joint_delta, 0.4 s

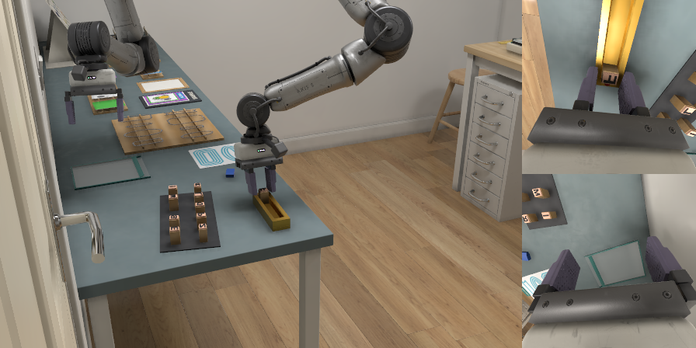R joints -18 -8 -8 134 -6 -99 162, 313 -158 191, 30 8 -95, 33 -94 2, 94. L joints 32 44 -90 108 20 -72 -73, 322 212 42, 22 11 -97, 45 -89 0, 32. Torso joints 542. Base. Camera 1545 415 650, -89 -15 -42, -15 99 -2

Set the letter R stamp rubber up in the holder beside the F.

L507517514553507471520500 B500500500
